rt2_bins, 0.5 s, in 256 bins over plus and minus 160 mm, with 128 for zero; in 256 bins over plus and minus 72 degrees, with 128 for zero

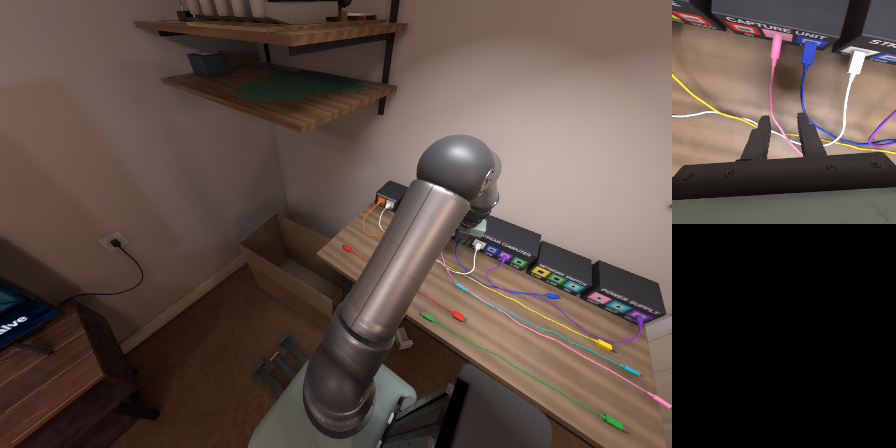R -22 -583 89, 4 -18 -98, -97 -25 0, 31. Base. Camera -17 85 684, 44 -56 -70, -79 -61 0

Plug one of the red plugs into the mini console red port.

0 209 180 128 128 128 175 183 128 128 128
